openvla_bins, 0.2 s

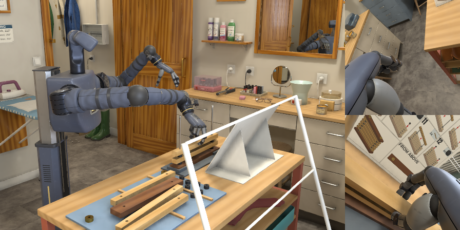R 115 125 1778, -10 98 15, 77 17 -61, 29, tips 14 24 124, 22 68 126, 6 68 126, -11 43 56, -22 42 51. L -33 -179 2223, 0 97 26, -99 -4 14, 96, tips 15 12 123, 21 -106 124, 4 -106 125, -13 -107 122, -28 -104 102. Base. Camera 687, 0 -97 -26

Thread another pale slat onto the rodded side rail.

128 128 128 128 128 128 96 128 127 128 129 130 128 128 130 128 129 126 131 128 127 131 128 128 128 128 128 128 255 128 128 128 128 128 128 128 128 128 128 128 128 128 128 128 128 128 128
